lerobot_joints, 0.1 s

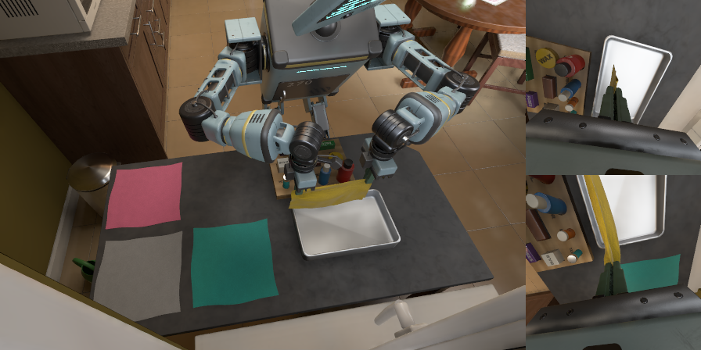R joints 126 32 -81 92 -89 100 -30, 556 -159 186, 0 -1 -100, 100 0 0, 3. L joints 126 17 -82 84 91 -99 -23, 554 54 186, 0 0 -100, 100 0 0, 3. Torso joints 294. Base. Camera 1009 -330 925, -58 9 -81, 17 99 -1
{"right_j1.pos": 125.5, "right_j2.pos": 32.4, "right_j3.pos": -80.7, "right_j4.pos": 92.4, "right_j5.pos": -88.7, "right_j6.pos": 100.4, "right_j7.pos": -30.0, "right_grip.pos": 2, "left_j1.pos": 126.5, "left_j2.pos": 17.2, "left_j3.pos": -81.9, "left_j4.pos": 84.2, "left_j5.pos": 91.4, "left_j6.pos": -98.9, "left_j7.pos": -22.7, "left_grip.pos": 2, "t1.pos": 294.3, "forward.pos": 0.0, "left.pos": 0.0, "turn_left.pos": 0.0}

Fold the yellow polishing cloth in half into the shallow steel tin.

{"right_j1.pos": 125.5, "right_j2.pos": 32.4, "right_j3.pos": -80.8, "right_j4.pos": 92.3, "right_j5.pos": -88.7, "right_j6.pos": 100.4, "right_j7.pos": -29.9, "right_grip.pos": 3, "left_j1.pos": 126.5, "left_j2.pos": 17.2, "left_j3.pos": -81.9, "left_j4.pos": 84.1, "left_j5.pos": 91.3, "left_j6.pos": -98.9, "left_j7.pos": -22.8, "left_grip.pos": 3, "t1.pos": 294.3, "forward.pos": 3.6, "left.pos": 23.0, "turn_left.pos": 0.1}
